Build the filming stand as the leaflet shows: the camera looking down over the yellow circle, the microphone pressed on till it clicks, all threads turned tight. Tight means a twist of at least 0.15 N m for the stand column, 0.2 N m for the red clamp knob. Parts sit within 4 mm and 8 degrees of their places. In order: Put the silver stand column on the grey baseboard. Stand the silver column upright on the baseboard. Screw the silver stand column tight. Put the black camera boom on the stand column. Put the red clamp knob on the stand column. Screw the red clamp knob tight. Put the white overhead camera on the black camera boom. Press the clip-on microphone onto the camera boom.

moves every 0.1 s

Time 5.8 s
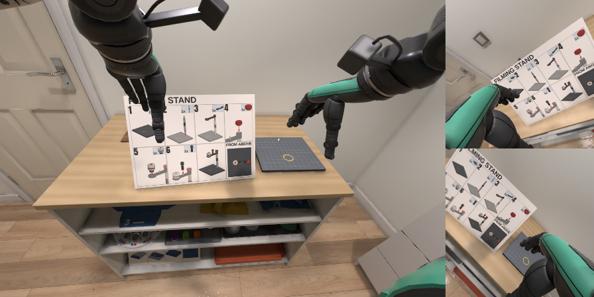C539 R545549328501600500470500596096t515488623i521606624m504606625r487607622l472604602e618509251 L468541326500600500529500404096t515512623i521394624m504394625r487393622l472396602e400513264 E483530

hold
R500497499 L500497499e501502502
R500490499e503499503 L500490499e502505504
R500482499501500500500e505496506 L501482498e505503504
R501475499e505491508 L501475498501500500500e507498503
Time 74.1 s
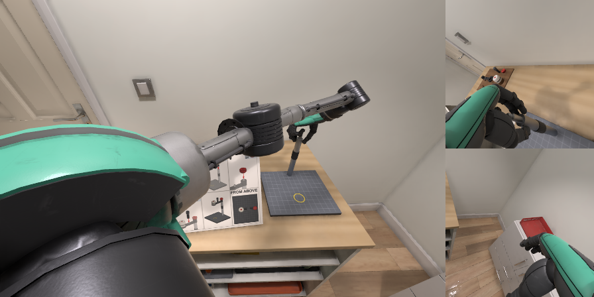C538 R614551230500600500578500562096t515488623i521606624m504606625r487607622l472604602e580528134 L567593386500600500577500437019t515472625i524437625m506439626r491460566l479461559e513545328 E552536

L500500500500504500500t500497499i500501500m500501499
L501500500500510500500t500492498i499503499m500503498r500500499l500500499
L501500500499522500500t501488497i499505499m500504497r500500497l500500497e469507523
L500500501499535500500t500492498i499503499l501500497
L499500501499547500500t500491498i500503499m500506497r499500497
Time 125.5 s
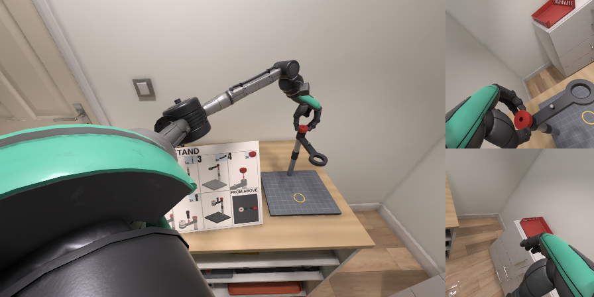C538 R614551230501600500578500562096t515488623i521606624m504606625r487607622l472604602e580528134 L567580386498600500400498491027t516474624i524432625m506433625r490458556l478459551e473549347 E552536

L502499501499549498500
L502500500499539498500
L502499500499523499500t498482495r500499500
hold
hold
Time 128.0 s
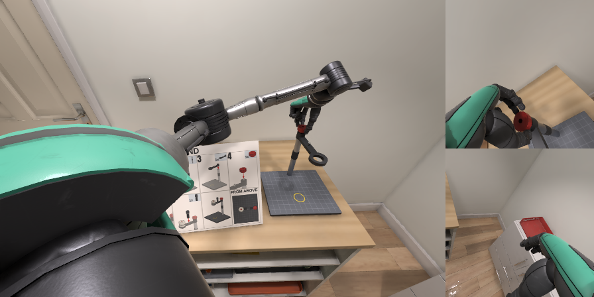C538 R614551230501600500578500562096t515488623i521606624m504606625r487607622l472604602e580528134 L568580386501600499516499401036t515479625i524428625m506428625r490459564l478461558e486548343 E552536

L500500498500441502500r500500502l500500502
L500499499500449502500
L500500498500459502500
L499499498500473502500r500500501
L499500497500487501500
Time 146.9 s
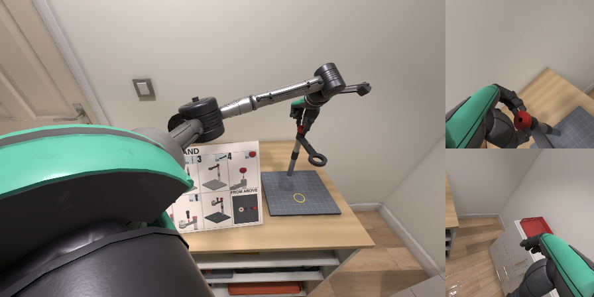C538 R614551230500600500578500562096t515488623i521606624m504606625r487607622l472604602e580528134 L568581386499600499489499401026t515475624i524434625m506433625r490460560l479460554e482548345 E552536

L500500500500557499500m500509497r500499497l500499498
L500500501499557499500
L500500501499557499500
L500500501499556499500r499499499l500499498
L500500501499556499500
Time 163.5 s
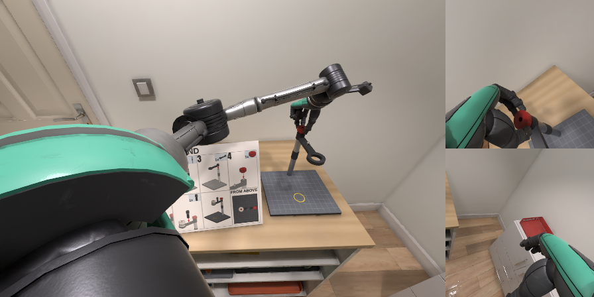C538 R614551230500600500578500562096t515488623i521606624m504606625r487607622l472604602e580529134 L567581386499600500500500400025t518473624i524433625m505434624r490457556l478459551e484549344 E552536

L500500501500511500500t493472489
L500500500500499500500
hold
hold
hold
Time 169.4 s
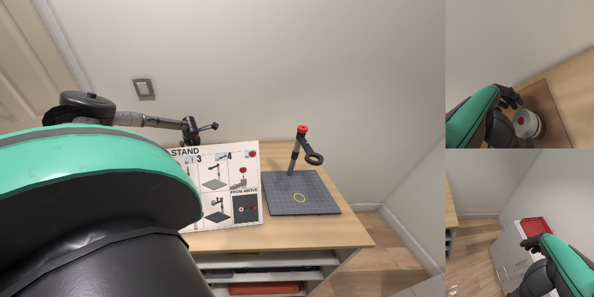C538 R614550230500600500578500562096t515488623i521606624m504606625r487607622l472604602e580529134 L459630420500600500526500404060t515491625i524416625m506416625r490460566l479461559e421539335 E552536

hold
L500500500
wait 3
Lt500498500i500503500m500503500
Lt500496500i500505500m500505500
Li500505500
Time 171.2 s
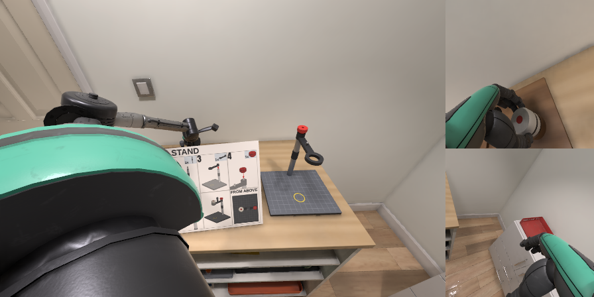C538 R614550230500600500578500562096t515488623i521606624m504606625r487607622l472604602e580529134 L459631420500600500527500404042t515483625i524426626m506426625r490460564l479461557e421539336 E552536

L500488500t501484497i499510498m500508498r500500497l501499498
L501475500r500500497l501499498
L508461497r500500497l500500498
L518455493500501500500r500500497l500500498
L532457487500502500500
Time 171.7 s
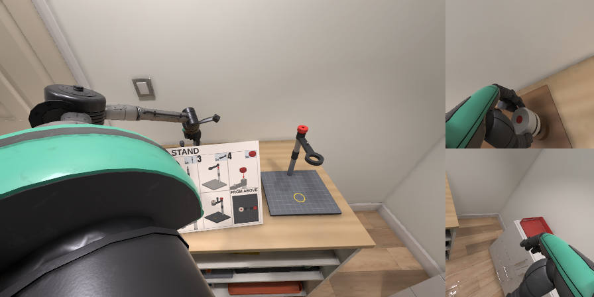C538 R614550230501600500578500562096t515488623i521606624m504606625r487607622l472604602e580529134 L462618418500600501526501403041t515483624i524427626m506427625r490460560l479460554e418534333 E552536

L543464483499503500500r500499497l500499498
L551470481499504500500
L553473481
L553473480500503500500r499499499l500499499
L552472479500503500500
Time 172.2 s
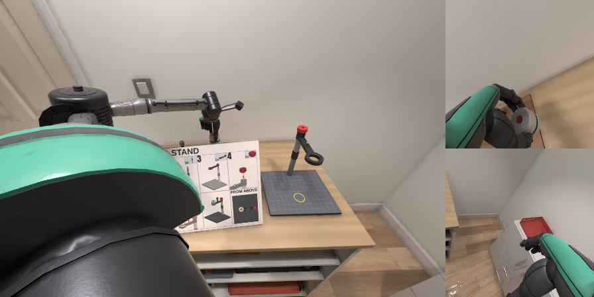C538 R614551230500600500578500562096t515488623i521606624m504606625r487607622l472604602e580529134 L486602409500600501521501402041t515483624i524427626m506427625r490459557l478459552e422537336 E552536

L550470478
L549469477499502500500r500498499
L548468476e529511514
Re500500500 L548468477
L548467477500501500500
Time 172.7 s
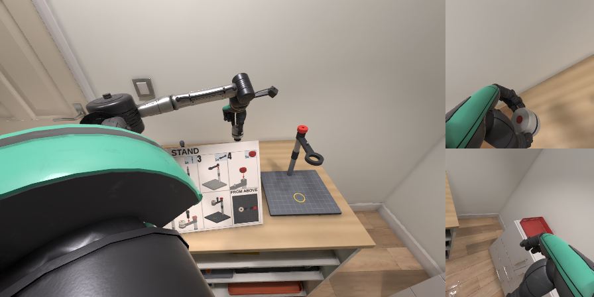C538 R614551230500600500578500562096t515488623i521606624m504606625r487607622l472604602e581529134 L508587399500600500518500402041t515483624i524427626m506427625r490457556l478458551e435543342 E552536

L547468476500502500500
L547467476500502500500
L547467476
L548470475499501500500
L548475472500502500500
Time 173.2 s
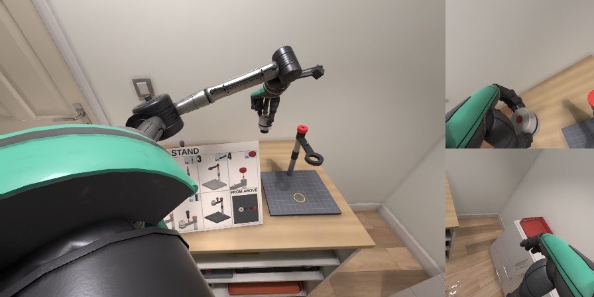C538 R614551230501600500578500562096t515488623i521606624m504606625r487607622l472604602e580529134 L533571387500600501516501401041t515483624i524427626m506427625r490457556l478458551e458546347 E552536

L547486466500503500500e546498500
L545498461e541499497
L542509458500502500500e535496496
L539514458500503500500e529489496
L533516463500503500500e524487496
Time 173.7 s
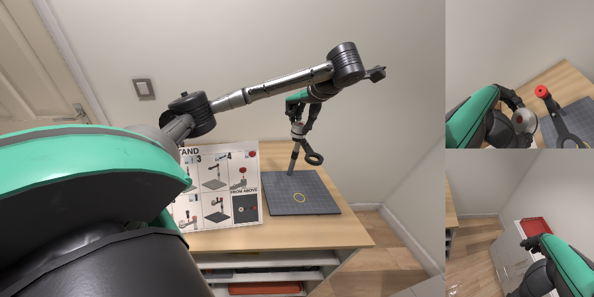C538 R614551230500600500578500562096t515488623i521606624m504606625r487607622l472604602e580529134 L555568368500600501512501401041t515483624i524427626m506427625r490457556l478458551e478544346 E552536

L527513469e520487496
Re499497499 L520509477499502499500e517490496
L514507483e512490497
L507503491
hold
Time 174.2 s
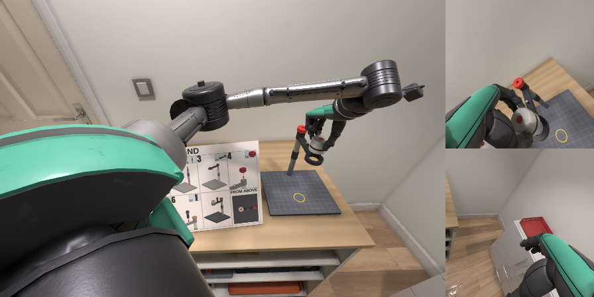C538 R614551230500600500578500562096t515488623i521606624m504606625r487607622l472604602e580529134 L567574355500600500509500400041t515483624i524427626m506427625r490457556l478458551e485539345 E552536

L500499500500500500500
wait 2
L499500499
L499501499e500497500
L499502499e498494501
L499502499e498493501
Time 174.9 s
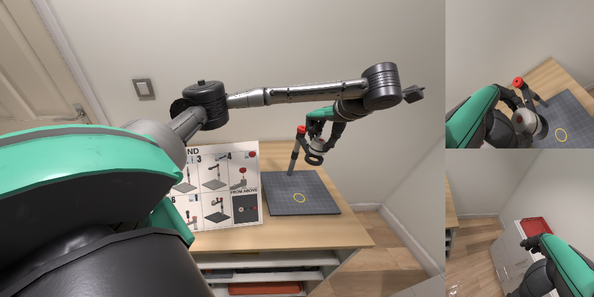C538 R614550230501600500578500562096t515488623i521606624m504606625r487607622l472604602e580529134 L567575355500600500509500400041t515483624i524427626m506427625r490457556l478458551e485538345 E552536

L499504499e501496500
L500503500
L500505500
L500506500
L500505500
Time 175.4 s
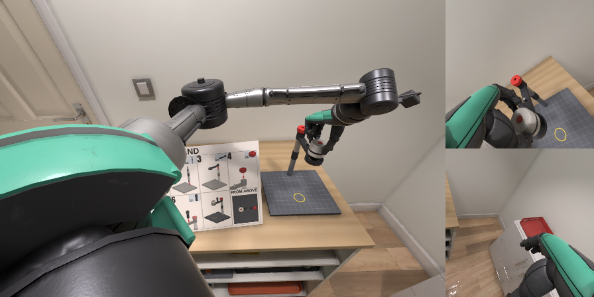C538 R614551230500600500578500562096t515488623i521606624m504606625r487607622l472604602e580529134 L567577355500600500509500400041t515483624i524427626m506427625r490457556l478458551e485537345 E552536

L500505500
L500506500
L500506499
L500506500
L500505500
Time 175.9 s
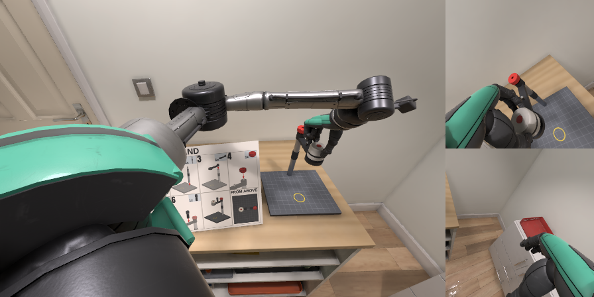C538 R614551230500600500578500562096t515488623i521606624m504606625r487607622l472604602e580529134 L567580355500600500509500400041t515483624i524427626m506427625r490457556l478458551e485539345 E552536

L499504500
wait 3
L500499500t501486498i499509498
Lt500494499i499504499m500503499
L500497500t500501500i500499500m500499500
L500494500
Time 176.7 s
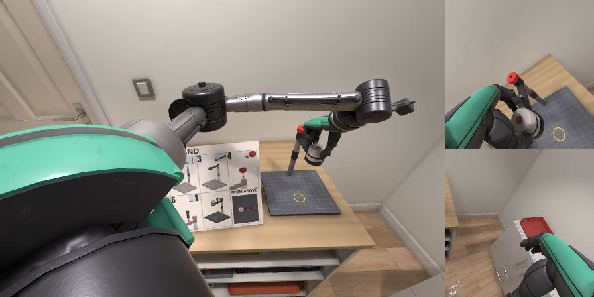C538 R614551230500600500578500562096t515488623i521606624m504606625r487607622l472604602e580529134 L567581355500600500509500400043t515485624i524427625m506426625r490457556l478458551e485539345 E552536

L500487499t500501500i500498500m500498500
L500480499t500501500i500498500m500498500
L500475500t500504500i500496500m500496500e501485500
L500474500t500502500i500495500m500495500r500502504l501502502e502477499
L500472501r500501503l500501503e500474499
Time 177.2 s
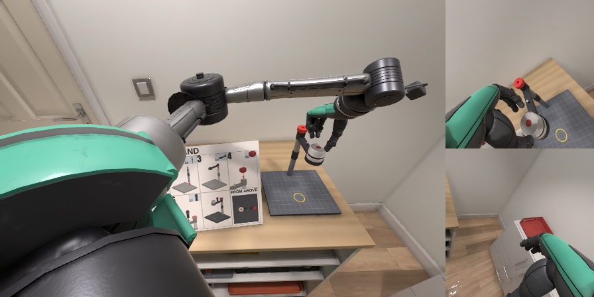C538 R614551230500600500578500562096t515488623i521606624m504606625r487607622l472604602e580529134 L567572355500600500509500400051t515488624i524422626m506421625r490457557l478459552e485533345 E552536

L497471503t500499500r500502507l501502506e497474499
Re499497500 L485475516500499501500r500501504l500501504e484476502
L471481531500498500500l500500503e471483505
L459494541500497500500r500500502l500500502e459497509
L452508544500497500500e454507508
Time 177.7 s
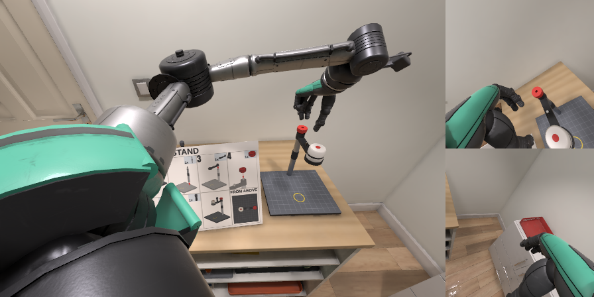C538 R614551230500600500578500562096t515488623i521606624m504606625r487607622l472604602e580528134 L559561363500600501511501401052t515487624i524420626m506420625r490459563l478460557e474524347 E552536

L451520542500497500500r500500502e452511506
L451528538500497500500r500500502l500500501e453514503
L451532535500497500500e454515499
L451533535500497500500
L451533535500497500500
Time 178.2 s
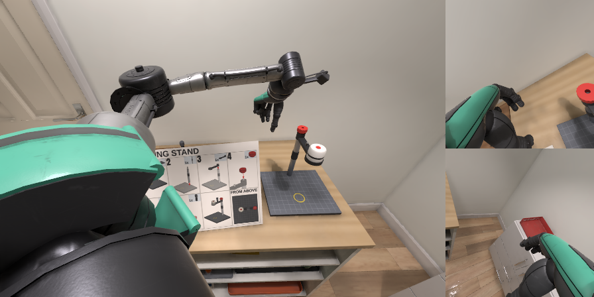C538 R614551230500600500578500562096t515488623i521606624m504606625r487607622l472604602e580528134 L532575385500600500517500401052t515487624i524420626m506420625r490459566l478461559e451531347 E552536

L451534535500497500500
L451532535500497500500
L451532536500497500500
L451532535501497500500
L450531535501497500500
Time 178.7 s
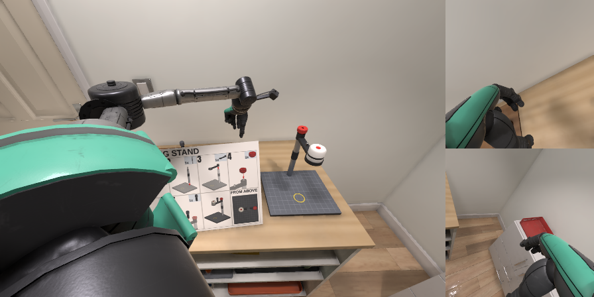C538 R614551230500600500578500562096t515488623i521606624m504606625r487607622l472604602e580528134 L508592403500600500521500402052t515487624i524420626m506420625r490459566l478460559e434537343 E552536

L447526533500497500500
L444520531
L441515530501499500500
L439511528501499500500
L438509527
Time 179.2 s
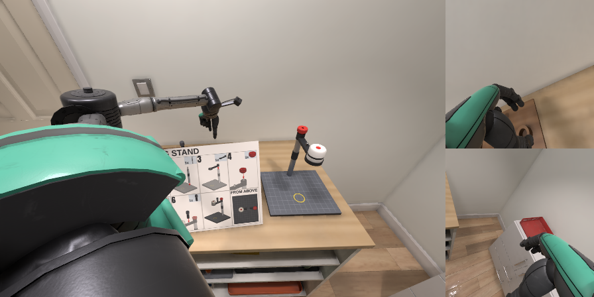C538 R614551230500600500578500562096t515488623i521606624m504606625r487607622l472604602e580528134 L479603419500600500524500403052t515487624i524420626m506420625r490459566l478460559e423538337 E552536

L438509528500499500500
L438510528
L439509528501499500500
L441510526501499500500
L447512524
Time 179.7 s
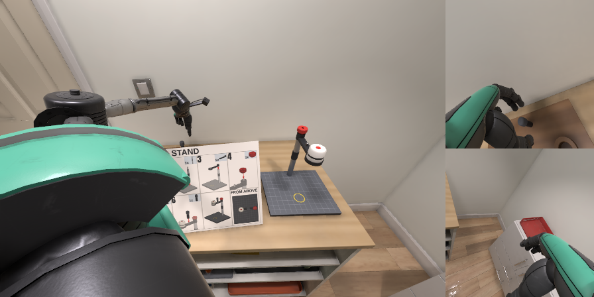C538 R614551230500600500578500562096t515488623i521606624m504606625r487607622l472604602e580528134 L448608433500600500526500403052t515487624i524420626m506420625r490459566l478460559e419537334 E552536

L460518518
L474523512
L489525506
L497521502
L501512500500499500500
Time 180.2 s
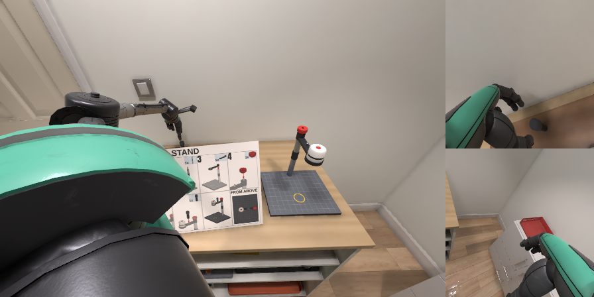C538 R614551230500600500578500562096t515488623i521606624m504606625r487607622l472604602e580528134 L436617439500600500526500403052t515487624i524420626m506420625r490459566l478460559e423540337 E552536

hold
hold
L500500499
hold
L500504500t500495500i500505500m500505500
L501512501i500502500m500502500l501500500
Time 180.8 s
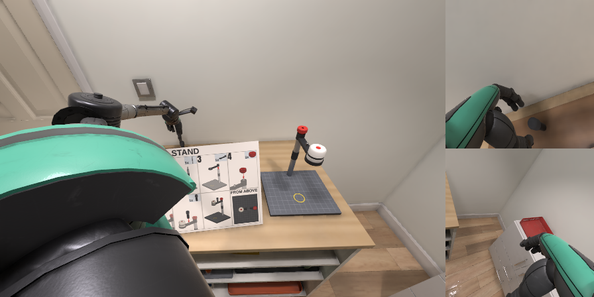C538 R614551230500600500578500562096t515488623i521606624m504606625r487607622l472604602e580528134 L436620439500600500527500404050t515486624i524421626m506421625r490459566l478460559e424540337 E552536

L501519501t500498500i500502500m500502500
L501522502t500499500i500502500m500501500r500501500
L501520501t500494499i499505499m500504499r500500499l500500499
L500517500t500498500i500501500m500501500r500501500l500501500
L499511500t500493499i500503499m500504499r500500499l500500499
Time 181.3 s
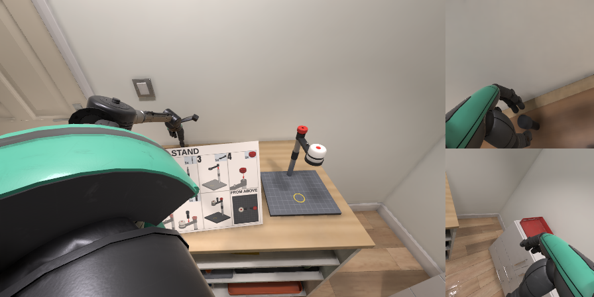C538 R614551230500600500578500562096t515488623i521606624m504606625r487607622l472604602e580528134 L436629439500600500527500404040t515480624i523426625m506425625r490460565l479461559e429544340 E552536

Lt500502500i500499500m500500501r500500501l500500501
hold
hold
Lt500496501i500504501m500506500
Lt500496500i500504500
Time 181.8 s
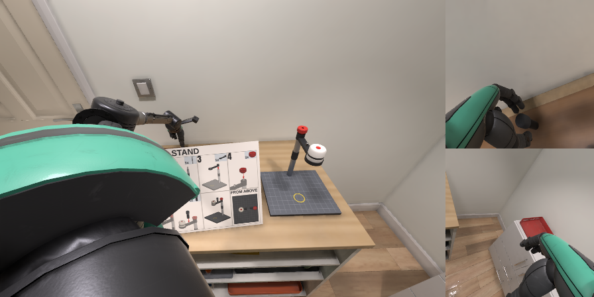C538 R614551230500600500578500562096t515488623i521606624m504606625r487607622l472604602e580528134 L436631439500600500527500404039t515480624i523426625m506426626r490460566l479461560e430545340 E552536

Lt500495500i500505500m500506499
Lt500495500i500506500m500506500
Lm500505500
Lt500496500i500505500m500505500
Lt500496500i500506500m500506500
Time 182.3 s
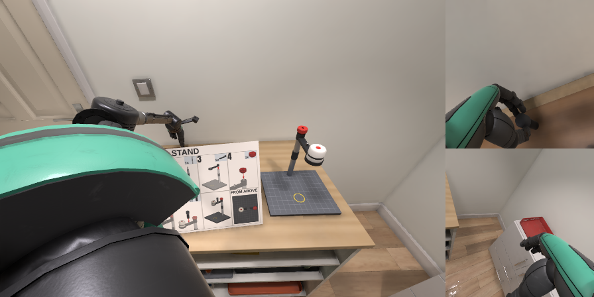C538 R614551230500600500578500562096t515488623i521606624m504606625r487607622l472604602e580528134 L436631439500600500527500404023t515473624i523434626m506436625r490460566l479461560e430545340 E552536

Lt500495500i500506500m500505500
Lt499500500i500506500m500501500
Lt500494498i500503499m500503498
Lt502480494i499508497m499509496r500500498l500500498
Lt503473491i498510496m499512495r500500497l501500497
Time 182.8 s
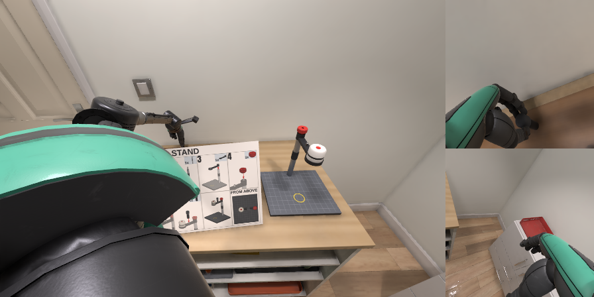C538 R614551230500600500578500562096t515488623i521606624m504606625r487607622l472604602e580528134 L436631439500600500527500404017t515471624i524439626m506439625r490460566l479461559e430545340 E552536

L500493500i498511496r500500497
L500482500i498512496m500512495r500500497l501499497
L507472496r500500497
L520466489r500500497l500500498
L534466482t503475491i497513495m499513494r500500497l500500498
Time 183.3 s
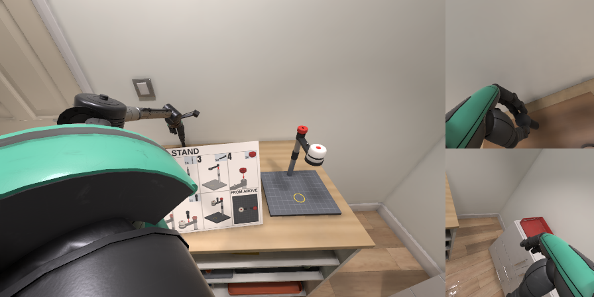C538 R614551230500600500578500562096t515488623i521606624m504606625r487607622l472604602e580528134 L439621437500600500527500404016t515470624i524439626m506440625r490460561l479460555e424540337 E552536

L544471477500499500500t503472489i497515494m499515493l500500498
L550476474500498500500t504469487i497516493m499516492r500499497l500499498
L553479473500498500500t504467486i497517493m500516492l500499498
L553480473499498500500
L553480473499498500500r499499499l500499499
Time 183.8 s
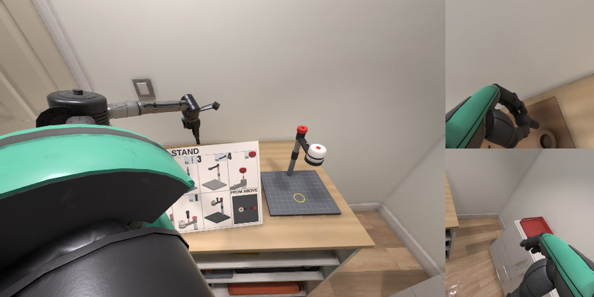C538 R614551230500600500578500562096t515488623i521606624m504606625r487607622l472604602e580528134 L463608425500600501529501404015t515470624i524440625m506440625r490459557l478459552e420537335 E552536

L553480473
L553480472499499500500
L553480472499498500500r500498499
L553479473
L553478473499498500500
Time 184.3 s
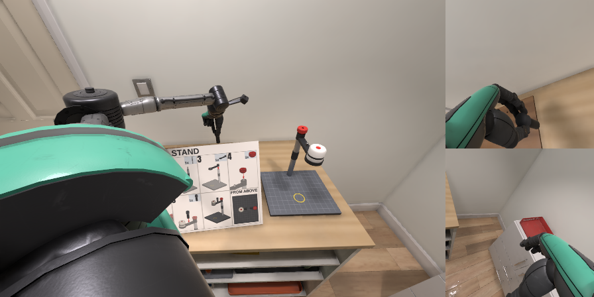C538 R614551230500600500578500562096t515488623i521606624m504606625r487607622l472604602e580528134 L489598411500600501532501405015t515470624i524440625m507440626r490457556l478458551e426538339 E552536

L552477473e527498514
L551476473499498500500
L550474474
L550476474499498500500
L550475474
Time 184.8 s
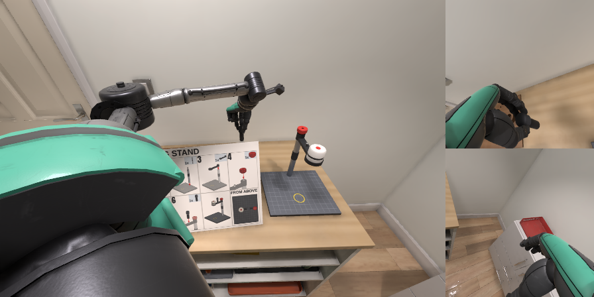C538 R614551230500600500578500562096t515488623i521606624m504606625r487607622l472604602e580529134 L515586398500600500535500406015t515470624i524440625m507440626r490457556l478458551e442538346 E552536

L550475474500498500500t504470488i497515494m499515493e543493509
L550474474500498500500t504469487i496516494m499516492
L550474474500498500500t503476491i497512495m499512494l500500499
L551475473t503473490i497514495m499514494
L551479473500498500500t503475491i498513495m499513494
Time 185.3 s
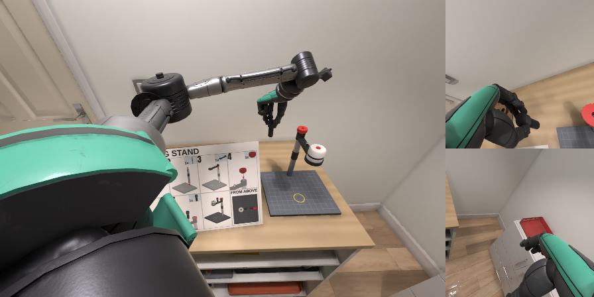C538 R614551230501600500578500562096t515488623i521606624m504606625r487607622l472604602e580529134 L540573384500600500538500408015t516470624i524439625m507440626r490457556l478458551e465534348 E552536

L551485473500498500500t503472489i497515495m499514493e552491493
Re499499500 L548493475500498500500t503469487i496517494m498516492e548488489
L541500478500498500500t503467486i496517493m498517491e542488488
L532504483i497518493
L523506487500499499500
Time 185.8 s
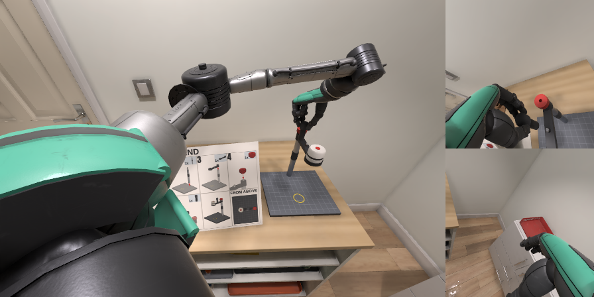C538 R614551230500600500578500562096t515488623i521606624m504606625r487607622l472604602e580528134 L561570373499600500541501409015t516470624i523439626m505440625r490457556l478458550e488530343 E552536

L514505492
L507502497t502474490i497514495m500513494
Lt502477491i497512495m500511494
hold
hold
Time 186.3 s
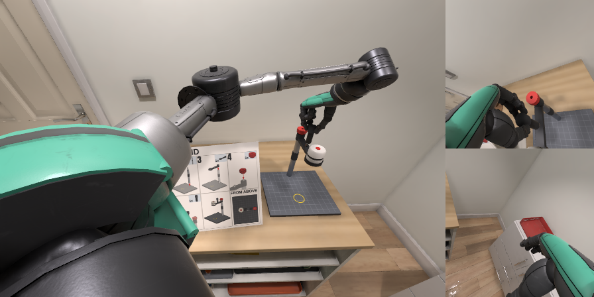C538 R614551230500600500578500562096t515488623i521606624m504606625r487607622l472604602e580528134 L567571370500600500542500409015t516470624i524439625m506440625r490457556l478458550e492531342 E552536

L500500500501500500500
L501501501
L501502501
L500502501
L499503500
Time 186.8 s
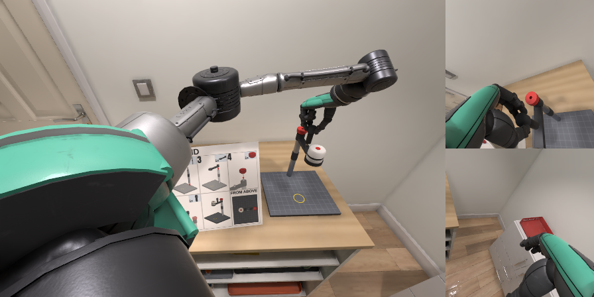C538 R614551230500600500578500562096t515488623i521606624m504606625r487607622l472604602e580528134 L567572371500600501542501409015t516470624i524439625m506440625r490457556l478458550e492531342 E552536

L499505500
L500506500
L500505500t501477492m500511495
hold
L500501500
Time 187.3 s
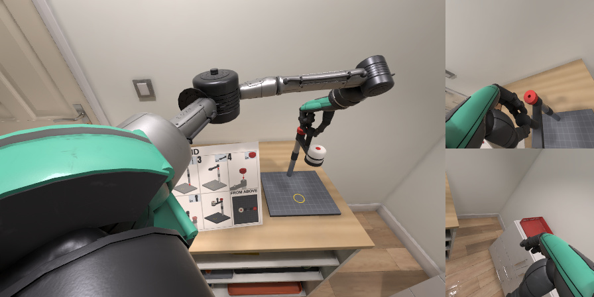C538 R614551230500600500578500562096t515488623i521606624m504606625r487607622l472604602e580528134 L567574371500600501542501409015t516470624i524439625m506440625r490457556l478458550e492532342 E552536

hold
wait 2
L500502499
L500504499
L500506500
L500505500
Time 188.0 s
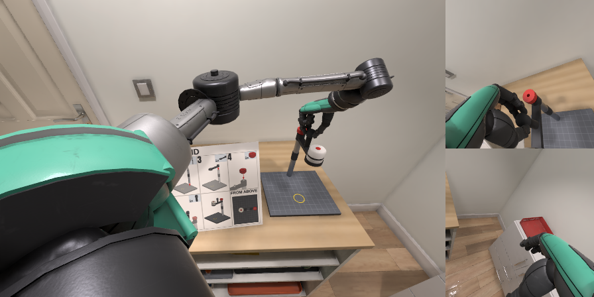C538 R614551230500600500578500562096t515488623i521606624m504606625r487607622l472604602e580528134 L567576371500600501542501409015t516470624i524439625m506440625r490457556l478458550e492533342 E552536

L500506500
L500507500t501473490i497514495m500513495
L500508500t501470488i497516494m500514494
L500510500t502467486i496518493m499516493
hold
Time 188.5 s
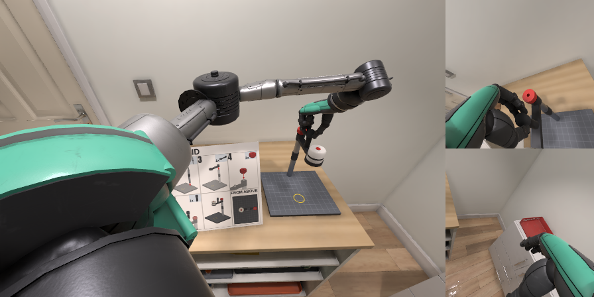C538 R614551230501600500578500562096t515488623i521606624m504606625r487607622l472604602e580528135 L567576371500600502542501409015t516470624i525440625m506440625r490457556l478458550e492533343 E552536

hold
L500505500m501517492
L499501500
L500498500
L501497500m498516492
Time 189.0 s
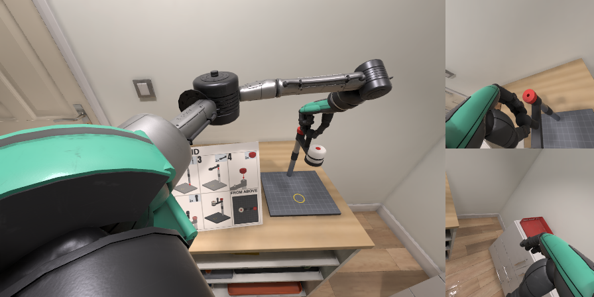C538 R614551230500600500578500562096t515488623i521606624m504606625r487607622l472604602e580528134 L567576371500600501542501409016t516470624i523439625m508440626r490457556l478458550e492533342 E552536

L501496499
L500495499
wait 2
L500496499t502475491i498514495m498513494
Lt500491498i499505499m499504499
Lt500501500i500499500m500499500
